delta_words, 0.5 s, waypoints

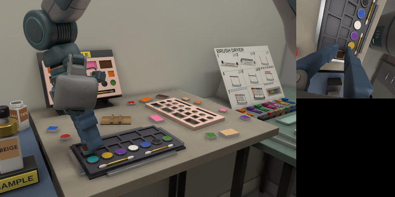R -110 253 462, 32 94 -11, 52 -27 -81, 21. Base. Camera 291, 1 31 95, 100 -2 0

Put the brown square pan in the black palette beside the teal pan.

R down 9 away 2 close 5 B500500500
